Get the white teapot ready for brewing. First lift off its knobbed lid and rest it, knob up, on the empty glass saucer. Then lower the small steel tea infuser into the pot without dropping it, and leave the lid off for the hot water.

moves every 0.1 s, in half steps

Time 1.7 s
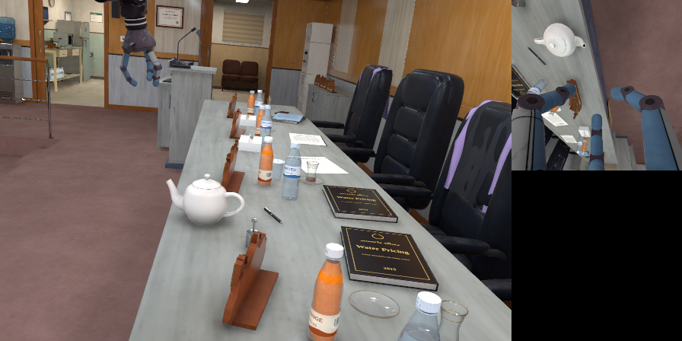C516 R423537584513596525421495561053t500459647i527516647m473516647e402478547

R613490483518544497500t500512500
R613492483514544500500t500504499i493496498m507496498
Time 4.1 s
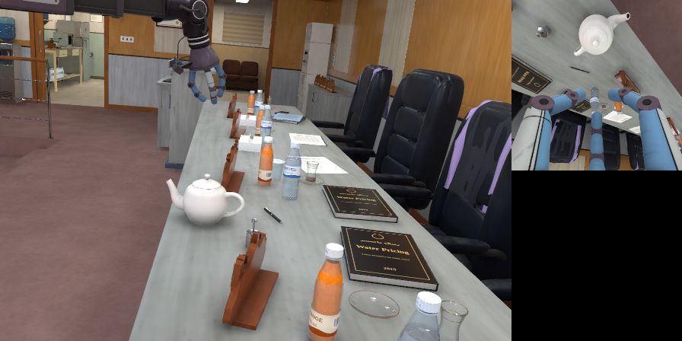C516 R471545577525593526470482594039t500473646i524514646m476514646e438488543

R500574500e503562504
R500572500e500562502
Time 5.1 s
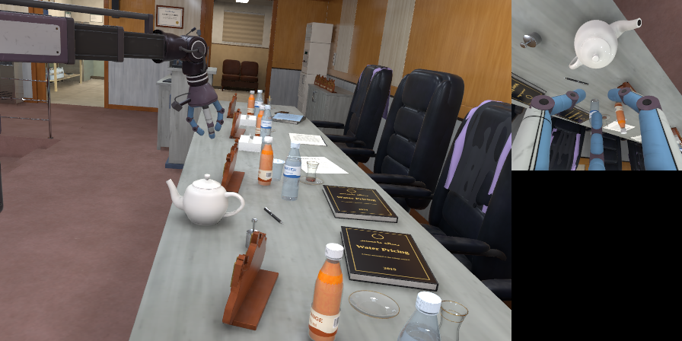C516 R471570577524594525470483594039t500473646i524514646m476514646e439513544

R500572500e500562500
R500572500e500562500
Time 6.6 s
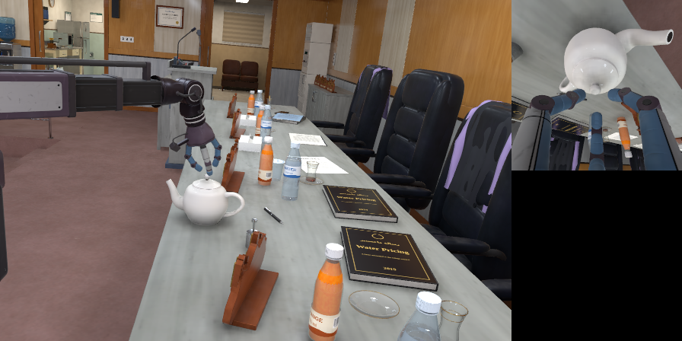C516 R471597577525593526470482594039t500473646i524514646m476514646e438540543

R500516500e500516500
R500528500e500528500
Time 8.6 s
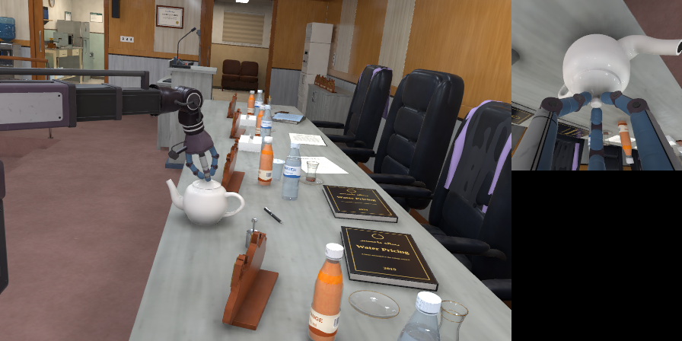C516 R471603576525593526470482594018t500483646i514508647m485509647e438546542

Rt500506498m509495496
hold
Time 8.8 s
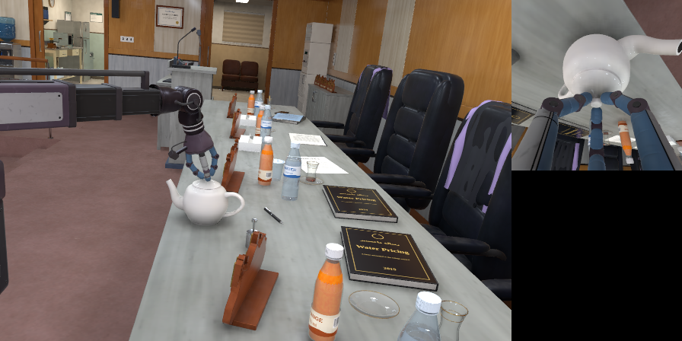C516 R471603575525593526470482594016t500483646i514508646m486508647e438546542

hold
R500494500
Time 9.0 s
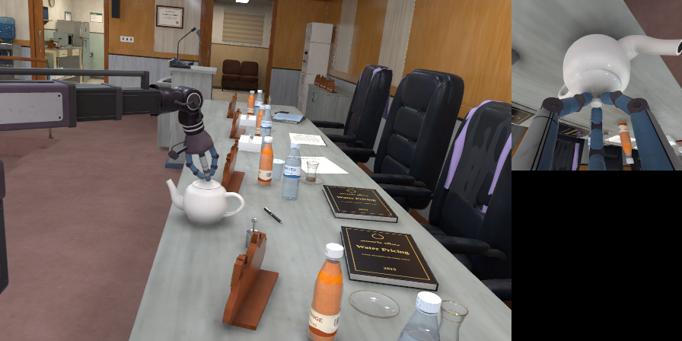C516 R471603575525593526470482594016t500484646i514508646m486508647e438546542

R500482500e500482500
R500464500e498464500
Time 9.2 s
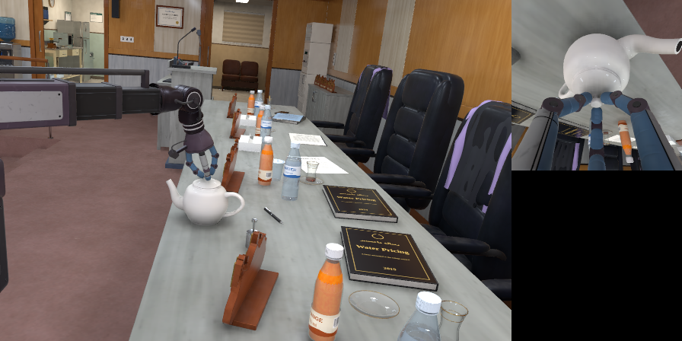C516 R471602575525593526470482594016t500483646i514507646m486508646e438545542

R500448500e498452498
R500444500e500444500
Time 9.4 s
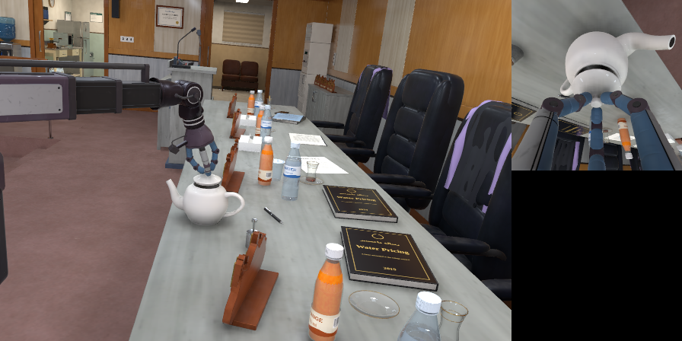C516 R471598575525593526470482594016t500483646i514507646m486508646e438541542

R500454500t500506497i492496496m508495496e500454500
Rt500507496i490495495m509494495
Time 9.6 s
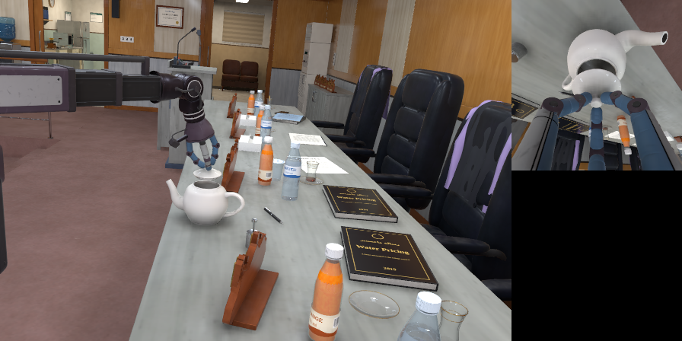C516 R471594575525593526470482594016t500484646i514507646m486508646e438537542

Rt500508496m510493495
hold
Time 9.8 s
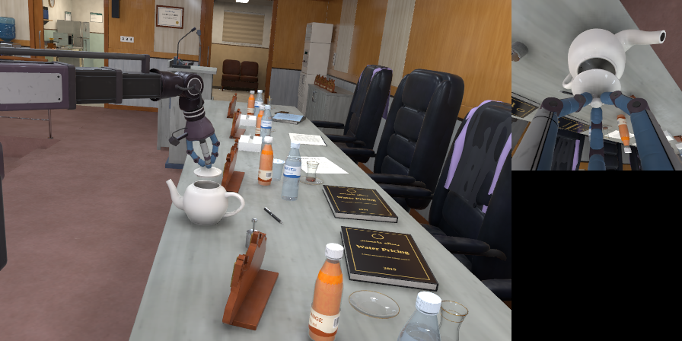C516 R471593575525593526470482594016t500484646i514507646m486508646e438536542

hold
R509500491500502500500i489495494
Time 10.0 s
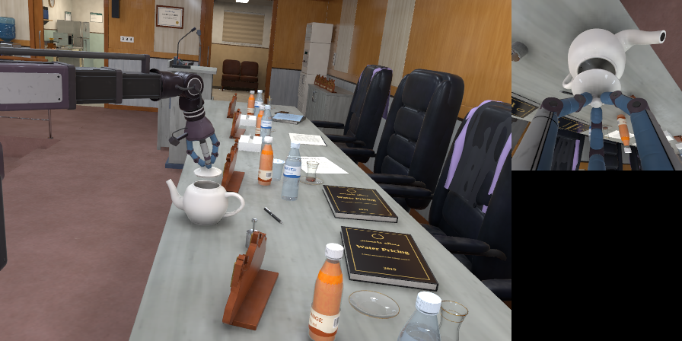C516 R471593575525593526470482594016t500484646i514507646m486508646e438536542

R521500479500506500500
R541500460500510500500
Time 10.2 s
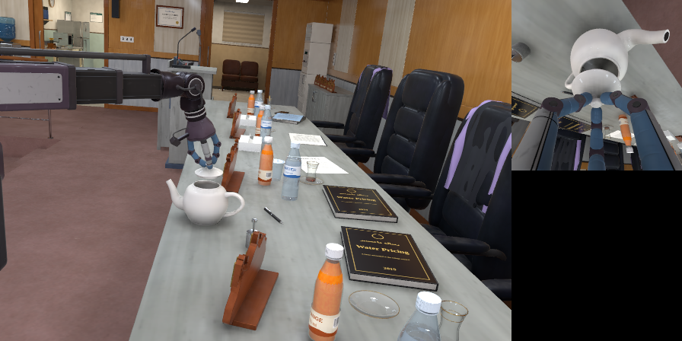C516 R472593574526593526472482594015t500484646i513507646m486508646e438536541

R556500443498514500500
R576500426498516500500
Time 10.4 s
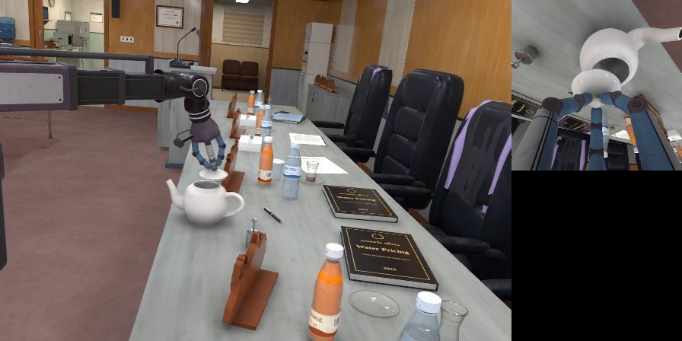C516 R477593569527593524475482595015t500484646i513507646m486508646e441536538

R590500412498520500500
R599500404498522500500
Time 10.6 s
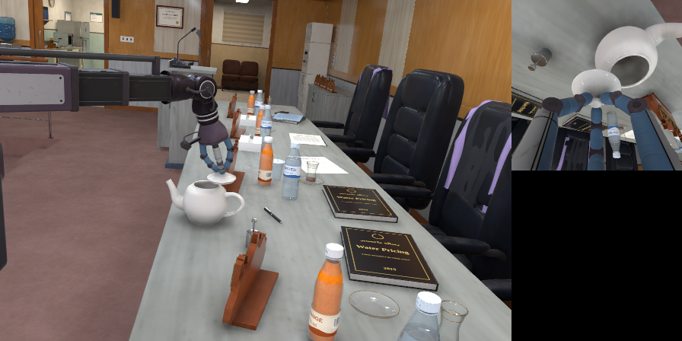C516 R484593562528593523480482596015t500484646i513507646m486508646e446536533

R602500400498524502500
R604500400498524502500
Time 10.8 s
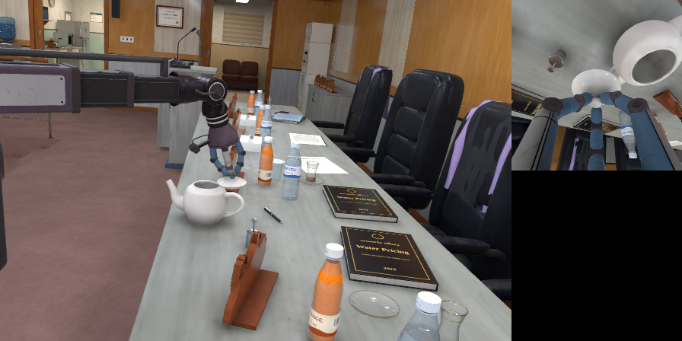C516 R492593554528594520487483598015t500484646i513507646m486508646e453536528

R604500398498522502500
R604502398498522500500
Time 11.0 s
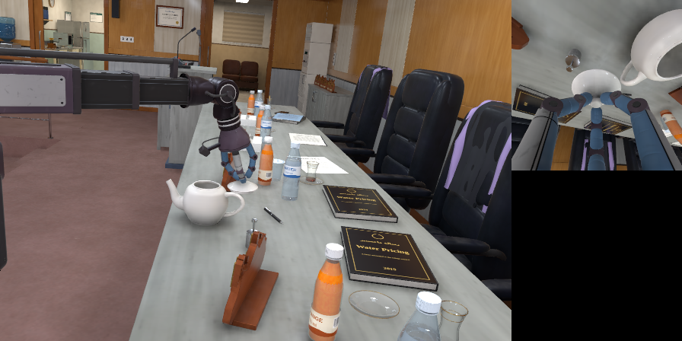C516 R501593546529594519493483598015t500484646i513507646m486508646e460535522

R604502398498522500500
R604500400498522500500
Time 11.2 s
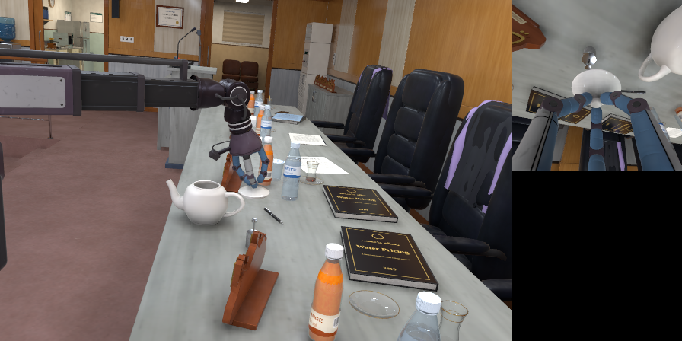C516 R509594537530594516499483599015t500484646i513507646m486508646e467536517

R604500400498522500500
R604500398498522500500
